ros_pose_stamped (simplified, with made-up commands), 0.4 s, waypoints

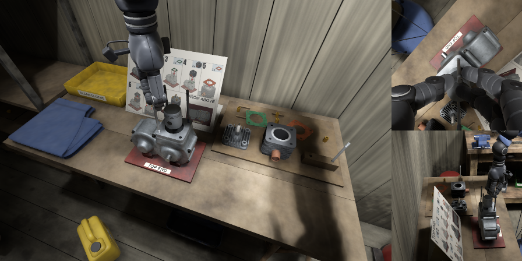R 504 202 287, 0 0 -100, 83 56 0, 5, tips 0 -15 176, 15 17 178, -15 9 176. Base. Camera 133 15 607, 66 15 -74, 21 -98 0
pose: {position: {x: 0.5039, y: 0.2019, z: 0.2870}, orientation: {x: -0.470, y: -0.883, z: 0.000, w: 0.001}}
gripper: {position: 0.0055}
thumb: {thumb_x: 0.0000, thumb_y: -0.0152, thumb_z: 0.1758}
index: {index_x: 0.0152, index_y: 0.0167, index_z: 0.1778}
middle: {middle_x: -0.0152, middle_y: 0.0089, middle_z: 0.1758}
base: {forward: 0.0000, left: 0.0000, turn_left: 0.000}

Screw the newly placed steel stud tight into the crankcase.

pose: {position: {x: 0.5057, y: 0.2030, z: 0.2863}, orientation: {x: -0.365, y: -0.931, z: 0.000, w: 0.002}}
gripper: {position: 0.0133}
thumb: {thumb_x: 0.0000, thumb_y: -0.0183, thumb_z: 0.1768}
index: {index_x: 0.0152, index_y: 0.0177, index_z: 0.1785}
middle: {middle_x: -0.0152, middle_y: 0.0163, middle_z: 0.1774}
base: {forward: 0.0000, left: 0.0002, turn_left: 0.000}
